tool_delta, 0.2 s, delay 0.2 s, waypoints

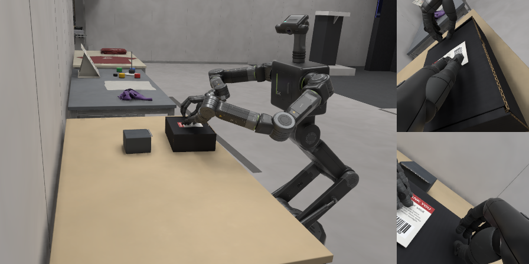R -31 492 1781, -48 87 -15, -83 -50 -25, 11, tips 15 36 123, 21 62 125, 4 62 125, -13 63 122, -28 65 109. L 30 536 1585, -7 99 13, 37 15 -92, 30, tips 56 -104 74, 27 -144 97, 1 -153 102, -17 -145 97, -39 -123 85. Base. Camera 594, 2 31 95, 100 -5 0

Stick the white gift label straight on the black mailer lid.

R499497506499499501508t500492502i500499500m500500500r500500500l500500500 L529506506502501501497t501500500i500500500m502505506r500500500l500500500 B500500500
